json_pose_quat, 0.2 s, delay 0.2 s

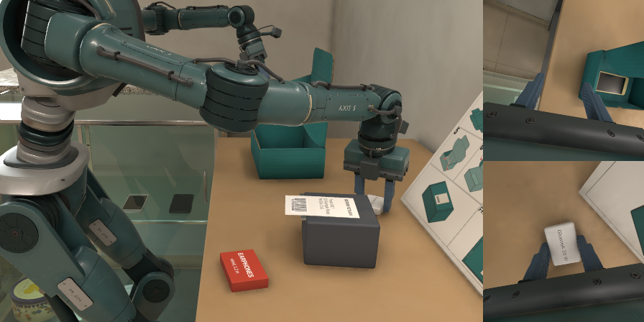R 612 -201 837, 13 18 -98, 79 -62 -1, 43. L 478 317 980, 36 -21 -91, -6 -98 21, 60. Base. Camera 260 -1001 1204, 10 94 -32, 99 -11 1
{"right": {"position": [0.612, -0.201, 0.837], "rotation": [0.052, -0.894, -0.435, -0.095], "gripper": 0.043}, "left": {"position": [0.478, 0.317, 0.980], "rotation": [0.107, 0.977, -0.008, 0.184], "gripper": 0.060}, "base": [0.000, 0.000, 0.000]}

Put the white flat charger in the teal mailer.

{"right": {"position": [0.612, -0.201, 0.868], "rotation": [0.052, -0.894, -0.434, -0.096], "gripper": 0.039}}
